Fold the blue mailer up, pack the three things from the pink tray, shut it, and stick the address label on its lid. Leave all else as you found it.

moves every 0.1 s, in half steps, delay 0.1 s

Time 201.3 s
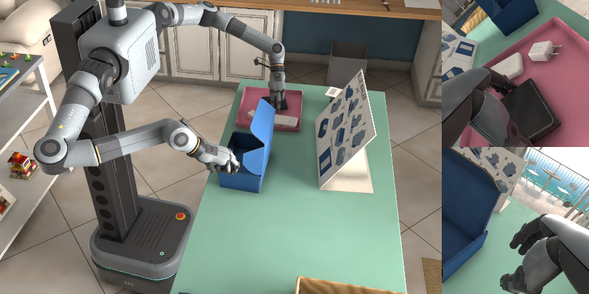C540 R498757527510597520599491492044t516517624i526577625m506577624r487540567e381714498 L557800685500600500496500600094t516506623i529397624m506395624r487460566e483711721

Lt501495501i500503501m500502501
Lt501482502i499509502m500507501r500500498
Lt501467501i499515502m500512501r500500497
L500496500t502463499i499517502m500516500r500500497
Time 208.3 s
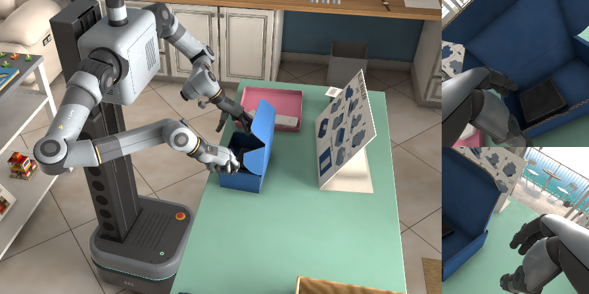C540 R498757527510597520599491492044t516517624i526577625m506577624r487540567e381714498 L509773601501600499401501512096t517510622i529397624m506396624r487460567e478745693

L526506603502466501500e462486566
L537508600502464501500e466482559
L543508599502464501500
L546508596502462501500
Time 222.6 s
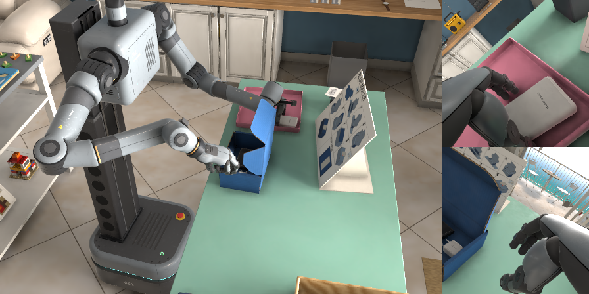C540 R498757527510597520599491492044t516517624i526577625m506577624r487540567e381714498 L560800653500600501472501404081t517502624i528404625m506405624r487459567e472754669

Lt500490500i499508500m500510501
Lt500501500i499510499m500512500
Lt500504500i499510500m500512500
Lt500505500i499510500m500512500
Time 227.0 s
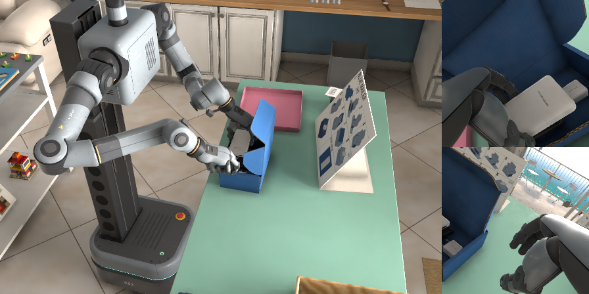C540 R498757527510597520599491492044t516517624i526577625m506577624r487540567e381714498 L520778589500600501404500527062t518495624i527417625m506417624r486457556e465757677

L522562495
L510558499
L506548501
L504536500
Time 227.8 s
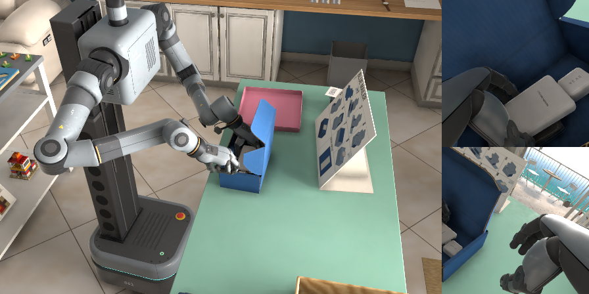C540 R498757527510597520599491492044t516517624i526577625m506577624r487540567e381714498 L524795588500600500404500528062t518495624i527417625m506417624r486457556e465757677

hold
hold
L500502500
L500504500
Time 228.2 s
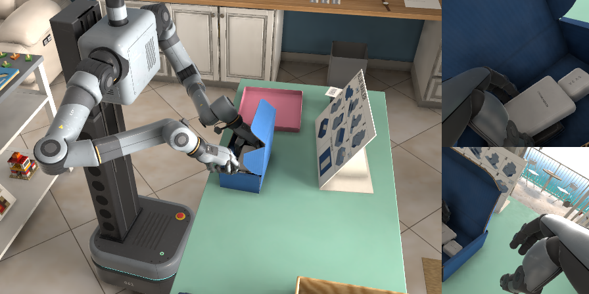C540 R498757527510597520599491492044t516517624i526577625m506577624r487540567e381714498 L524795588500600500404500528062t516495624i527417625m506416624r486457556e465757677

L499506502
L500498500
hold
L500498500
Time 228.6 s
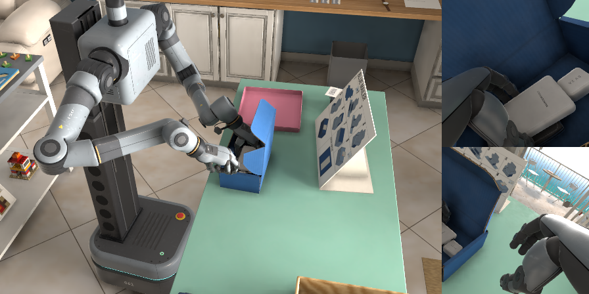C540 R498757527510597520599491492044t516517624i526577625m506577624r487540567e381714498 L524796588500600500404500528062t516495624i527417625m506416624r486457556e464757677

hold
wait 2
Rt500497500i500503500m500503500 L500500500t502477498i499512499m500511498
Rt500491500i501509500m500509500 Lt501493500i500504500m500503500
Rt500486500i501513500m500514500 L499498502t500501500i500499500m500499500
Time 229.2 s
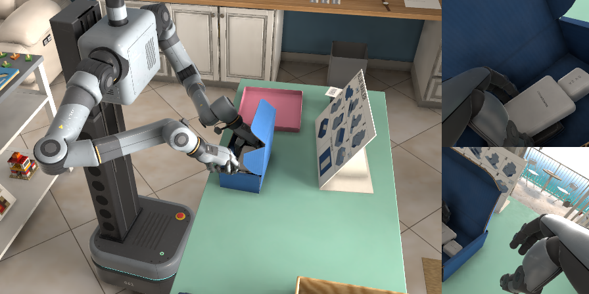C540 R498757527510597520599491492045t516516624i526578625m506578624r487540567e381714498 L524796588500600500404500528062t516495624i527417625m506416624r486457556e464757677

Rt500487500i501512500m500513500 Lt500501500i500498500m500499500
Lt500501500i500498500m500498500
Rm500503500 Lt500501500i500498500m500498500
Ri500501500 Lt500505500i501492500m500492500r500501502
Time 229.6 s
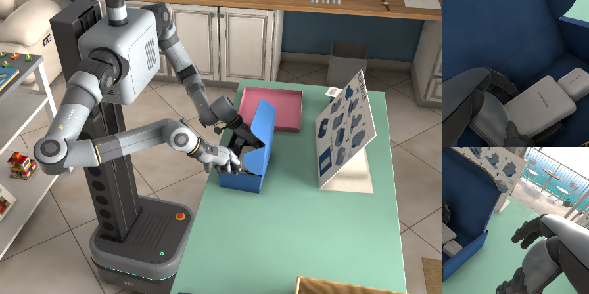C540 R498757527510597520599491492074t516502624i528592625m506593625r487540567e381714498 L524796588500600500404500528067t516498624i527415625m506414624r486457556e464757677

L500500500t500506500i501491500m500491500r500501505
Lt501504500r500501505
Lt501499500r500501505
Lr500501505
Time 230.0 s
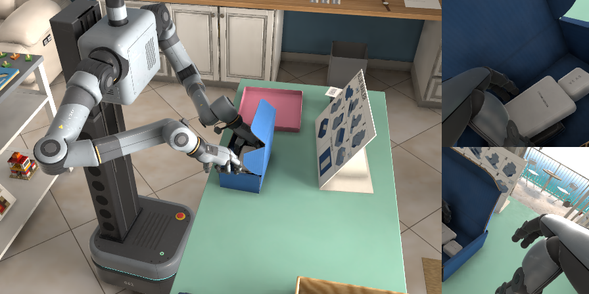C540 R498757527510597520599491492076t516500624i528593625m506593625r487540567e381714498 L524796588500600500404500528080t516503624i528407625m506406625r487458560e464757677

Lr500501504
L500488500r500501503
L497448501
L492410505
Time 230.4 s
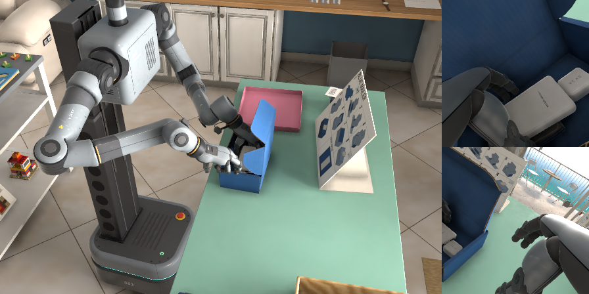C540 R498757527510597520599491492076t516500624i528593625m506593625r487540567e381714498 L524795588500600500404500528080t517501624i528405625m506405624r487459566e464757677

L482400515497502501500
L467414531493506503500
L451442557487510506500e466502563
L444468580481514507500e440498597
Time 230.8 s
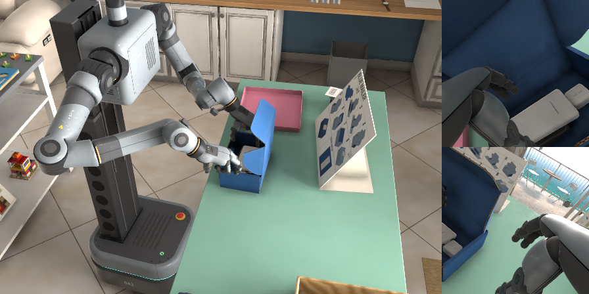C540 R498757527510597520599491492076t516500624i528593625m506593625r487540567e381714498 L520776591499600497405500530080t517501624i528405625m506405624r487460566e464757679

L464482597476518509500e426484617
R504500500503498499500 L492484608470520510500e426468621
R528502496512494500500 L520484609470520510500
R553502490521490501500 L541484602470520510500
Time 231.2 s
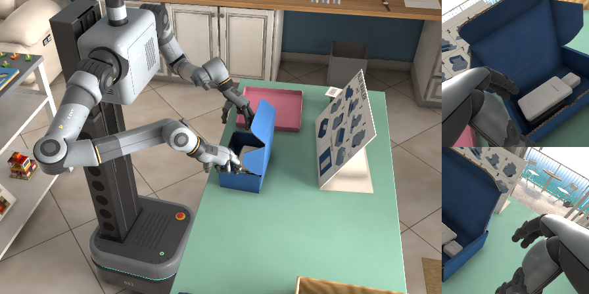C540 R498757527510597521599491493076t516500624i528593625m506593625r487540567e381714498 L513770610492598480409501541080t517501624i528405625m506405624r487460566e450754702

R564502488525490501500 L564482584470520510500
R565504490526490500500 L582480562470518510500
R562504491526488500500 L595476525473514509500
R563502489526488500500 L602474494476512509500
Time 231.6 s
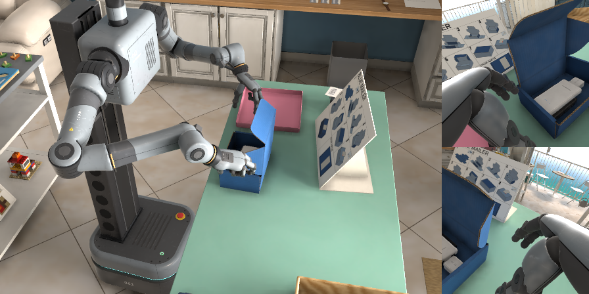C540 R510757526508592538600492499076t516500624i528593625m506593625r487540567e393717496 L525766627480590461416505554080t517501624i528405625m506405624r487460566e448744717

R563502489525490497500 L603474477480510509500
R563504489525490497500 L604474472483508508500
R560504490526488500500 L602476471484508507500
R554502493523488500500 L593480475484508507500
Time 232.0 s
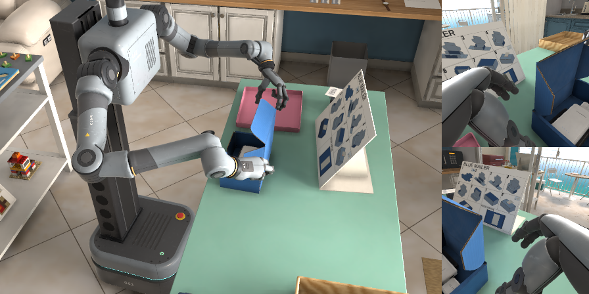C540 R524758524505583556599490506076t516500624i528593625m506593625r487540567e408723498 L547761623470581450420508560080t517501624i528405625m506405624r487460566e468742709

R533502497 L554488484491504504500
R510500499503500499500
L494500501
hold
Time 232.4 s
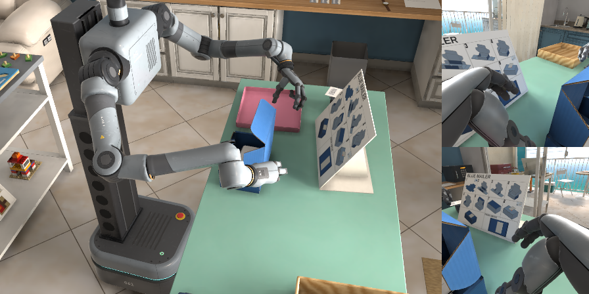C540 R532758523501576565599490510076t516500624i528593625m506593625r487540567e419726501 L560758619466576445422510562080t517501624i528405625m506405624r487460566e480740702

R500500500500500500500
R503502499 L503502499
L503504499
hold
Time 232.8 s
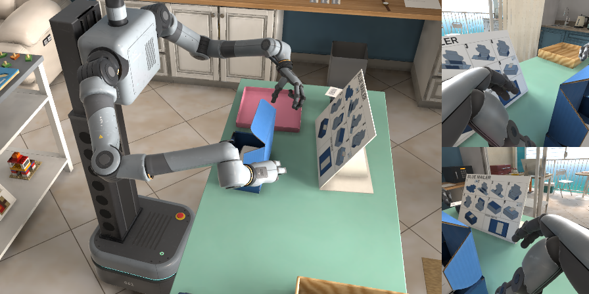C540 R531758523502576565599490510076t516500624i528593625m506593625r487540567e419726501 L560758620466577445422510562080t517501624i528405625m506405624r487460566e479740702

hold
hold
hold
R503500507 L500500493498500499500m500501500
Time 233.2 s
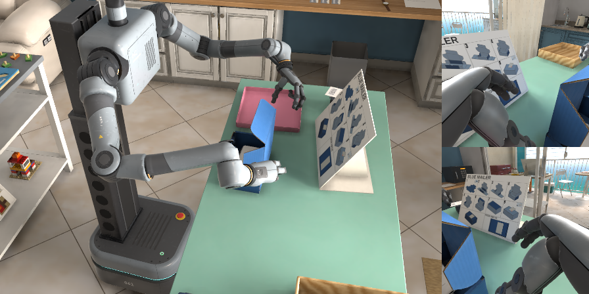C540 R531758523502576565599489510076t516500624i528593625m506593625r487540567e419726501 L560758620466577445422510562080t517501624i528405625m506405624r487460566e479740702

R512496545501500494500 L486496458494500494500t500498500
R520492583501498487500 L471494426492498490500t500491501i500504500m500504500r500500499
R514494584500498488500 L465494427494498491500t500498500i500501500m500501500r500500501
R504496566 L466496444t500492500i500504500m500505500r500500499
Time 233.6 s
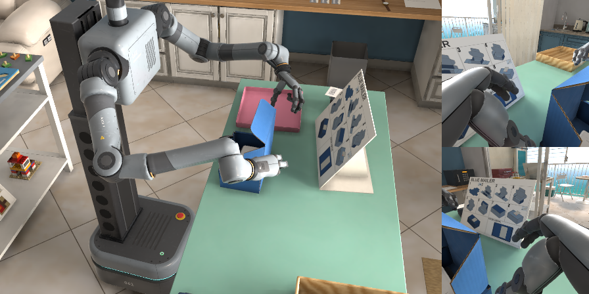C540 R534757532505576565598485510076t516500624i528593625m506593625r487540567e419728503 L557758611469576443422515561076t517498624i528406625m506406624r487460566e478743699

R498498553501500498500 L471498456t500503499i500499500m500499500r500500501
R499500548 L476498459m500499500
R500500547 L477500460t500505500i500499500
R502500543 L480500464t500503500
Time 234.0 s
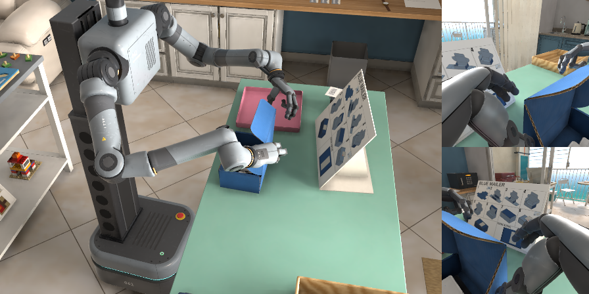C540 R534757545506576565598483511076t516500624i528593625m506593625r487540567e419731504 L550757601471576442422517561073t517497623i528407625m506408625r487460567e476745696

R501498529t501500500 L486500477
Lt501501500
hold
hold
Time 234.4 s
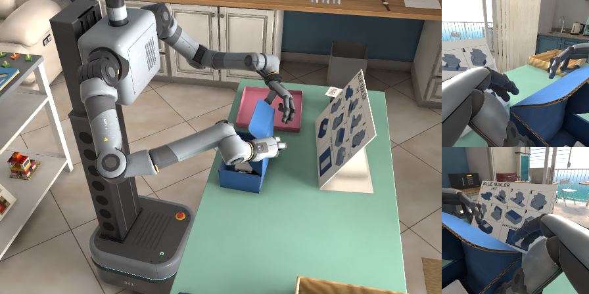C540 R535756551506576565598483511077t516500624i528593625m506593625r487540567e420732505 L548757596471576442422517561077t516500623i528407625m506407624r487460567e476746695

Rt501501500
Lt502499500
L498498499
hold
L497498501
Lt501498501
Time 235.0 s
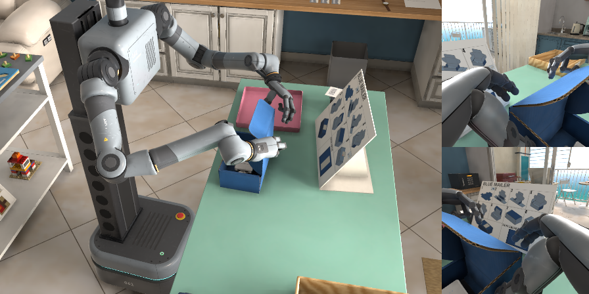C540 R535756551506575565598483511076t517500624i528593625m506593625r487540567e420732505 L548757596471576442422517561077t517500623i528407625m506407624r487460567e476746695

hold
R498500499i500498500m500497500 Li500502500m500503500
R494502499i499492500m500492500 L496502502t500501500i499508500m500508500
R489504498i499489500m500488500 L491502506i499511500m500512500
